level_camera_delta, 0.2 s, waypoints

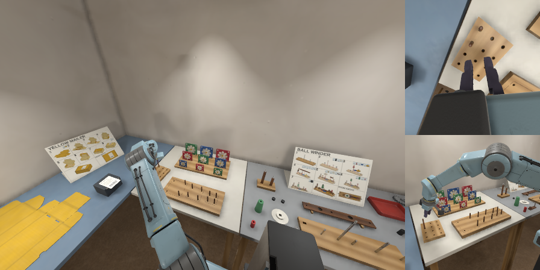R -369 692 794, -12 94 31, 93 0 36, 20. Base. Camera 817, 0 50 87, 100 0 0

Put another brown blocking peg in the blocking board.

R482517519501501501500 B500500500
